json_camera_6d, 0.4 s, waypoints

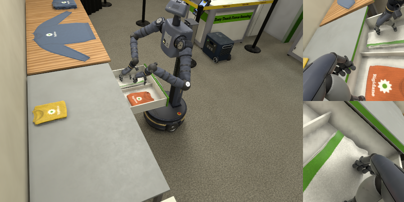R -267 -226 2116, -8 71 70, -91 24 -35, 84, tips 16 -2 124, 21 97 126, 4 97 125, -12 97 121, -28 98 106. L -94 -162 1744, -8 72 69, 89 36 -27, 62, tips 15 -9 125, 21 -86 126, 4 -85 125, -13 -85 122, -27 -88 109. Base. Camera 2026, 8 -72 -69
{"right": {"position": [-0.267, -0.226, 2.116], "rotation": [0.414, 0.659, -0.628, -0.907, 0.239, -0.347], "gripper": 0.084, "thumb": [0.016, -0.002, 0.124], "index": [0.021, 0.097, 0.126], "middle": [0.004, 0.097, 0.125], "ring": [-0.012, 0.097, 0.121], "little": [-0.028, 0.098, 0.106]}, "left": {"position": [-0.094, -0.162, 1.744], "rotation": [0.444, -0.596, 0.669, 0.892, 0.362, -0.270], "gripper": 0.062, "thumb": [0.015, -0.009, 0.125], "index": [0.021, -0.086, 0.126], "middle": [0.004, -0.085, 0.125], "ring": [-0.013, -0.085, 0.122], "little": [-0.027, -0.088, 0.109]}, "base": [0.000, 0.000, 0.000]}

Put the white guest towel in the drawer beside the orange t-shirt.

{"right": {"position": [-0.267, -0.231, 2.123], "rotation": [0.382, 0.667, -0.640, -0.921, 0.216, -0.324], "gripper": 0.084, "thumb": [0.014, -0.003, 0.124], "index": [0.020, 0.096, 0.126], "middle": [0.003, 0.096, 0.126], "ring": [-0.012, 0.097, 0.121], "little": [-0.028, 0.098, 0.106]}, "left": {"position": [-0.095, -0.162, 1.744], "rotation": [0.444, -0.596, 0.669, 0.892, 0.362, -0.270], "gripper": 0.062, "thumb": [0.015, -0.008, 0.125], "index": [0.021, -0.085, 0.126], "middle": [0.004, -0.085, 0.125], "ring": [-0.013, -0.086, 0.122], "little": [-0.027, -0.088, 0.109]}, "base": [0.000, 0.000, 0.000]}
